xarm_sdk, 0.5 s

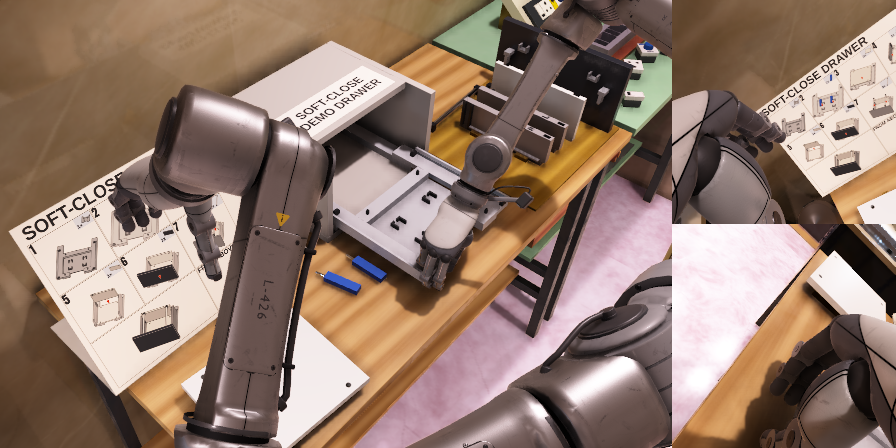R 462 -58 30, 5 0 -100, -4 100 0, 30, tips 15 28 134, 25 74 135, 8 74 135, -10 43 72. L 543 398 428, 0 0 -100, -100 0 0, 104, tips 9 10 133, 25 -112 135, 7 -113 135, -11 -113 131. Base. Camera 67 667 976, 47 -52 -71, -74 -67 0
right.set_servo_cartesian([461.6, -58.5, 30.3, -179.8, 3.0, -177.9])
right.set_gripper_position(246)
right.move_thumb(14.8, 27.8, 134.1)
right.move_index(25.4, 73.8, 135.5)
right.move_middle(7.8, 74.2, 135.2)
right.move_ring(-10.4, 43.4, 71.7)
left.set_servo_cartesian([542.7, 398.1, 428.0, 179.9, -0.1, -89.9])
left.set_gripper_position(850)
left.move_thumb(8.8, 9.9, 133.1)
left.move_index(24.9, -112.5, 134.8)
left.move_middle(6.5, -112.6, 135.3)
left.move_ring(-11.4, -113.2, 131.3)
base.move(0.0, 0.0, 0.0)

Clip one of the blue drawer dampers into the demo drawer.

right.set_servo_cartesian([539.4, -58.2, 30.2, -179.8, 3.1, -178.4])
right.set_gripper_position(247)
right.move_thumb(15.3, 28.1, 134.5)
right.move_middle(6.3, 73.0, 135.1)
right.move_ring(-10.3, 43.5, 71.8)
left.set_servo_cartesian([544.7, 398.1, 427.0, 179.8, -0.2, -89.9])
base.move(0.1, 0.1, 0.0)
